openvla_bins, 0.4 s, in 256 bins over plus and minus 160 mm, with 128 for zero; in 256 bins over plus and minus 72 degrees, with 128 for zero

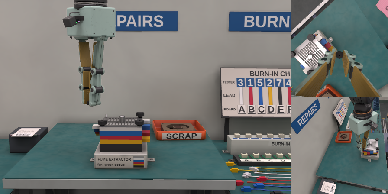R -151 -2 1006, -2 99 17, -68 -14 72, 21. Base. Camera 334, 0 -99 -17

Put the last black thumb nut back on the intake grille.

157 139 126 128 110 125 28 128 128 128
